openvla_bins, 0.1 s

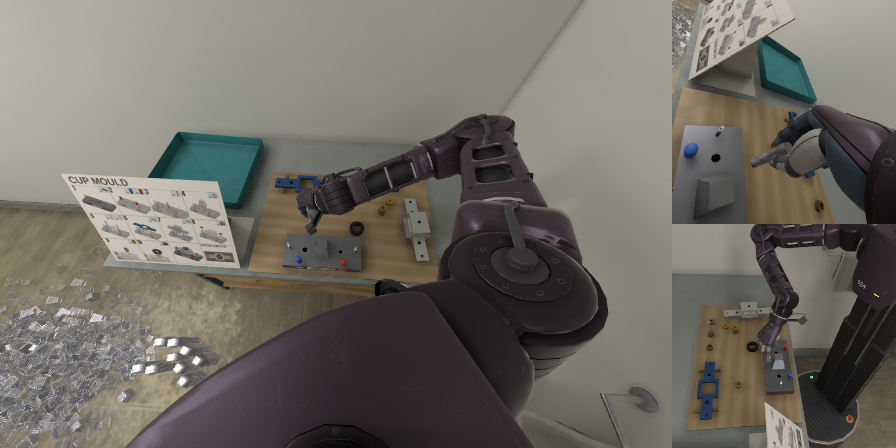R -71 -24 621, 0 47 88, -72 -61 33, 9, tips 13 27 104, 20 49 105, 5 48 105, -9 36 48, -18 35 43. Base. Head -28 62. Camera 722, 0 -47 -88

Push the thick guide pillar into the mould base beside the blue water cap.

122 140 132 128 128 128 0 128 128 128 128 128 128 128 128 128 128 128 128 128 128 128 128 128 128 128 128
